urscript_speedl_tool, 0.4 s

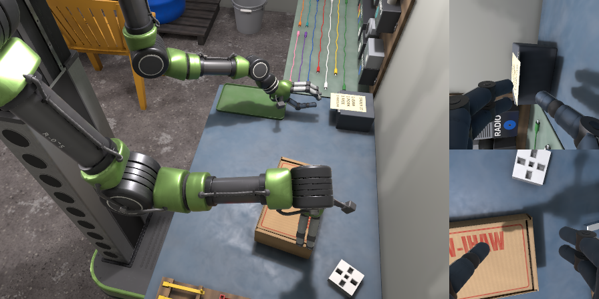R 175 762 354, 5 99 -15, -38 -12 -92, 80, tips 0 -49 146, 12 48 147, -12 48 147. L 274 827 847, 96 19 -20, -18 98 5, 26, tips 0 22 146, 12 -21 146, -12 -21 147. Base. Camera 1684, -3 79 61, 100 4 0

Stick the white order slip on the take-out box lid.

speedl(in_tool([-0.001, 0.000, -0.001, 0.00, 0.00, 0.00]), a=5) # right
rq_move(92) # right
set_thumb([0.000, 0.000, 0.000]) # right
set_index([0.000, 0.000, 0.000]) # right
set_middle([0.000, 0.000, 0.000]) # right
speedl(in_tool([-0.001, 0.000, 0.000, 0.00, 0.00, 0.00]), a=5) # left
rq_move(202) # left
set_thumb([0.000, 0.000, 0.000]) # left
set_index([0.000, 0.000, 0.000]) # left
set_middle([0.000, 0.000, 0.000]) # left
set_base([0.000, 0.000, 0.000])
